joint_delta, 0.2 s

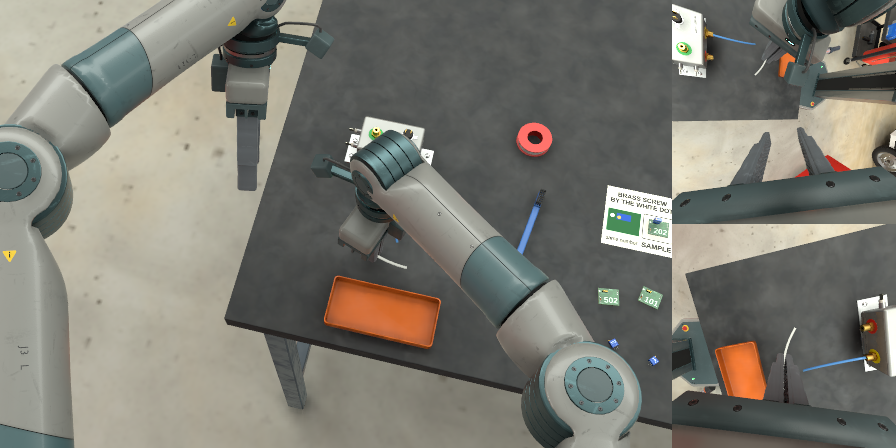R joints 84 -10 -90 53 -93 87 -17, 665 160 28, -3 3 -100, 98 -18 -3, 3. L joints 105 34 -111 59 -58 108 -42, 648 335 192, -44 -9 -89, -82 -38 44, 49. Torso joints 695. Camera 248 29 1133, 36 16 -92, 39 -92 -1

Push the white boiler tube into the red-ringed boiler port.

R507511541477545513546497 L480495511456542489571499
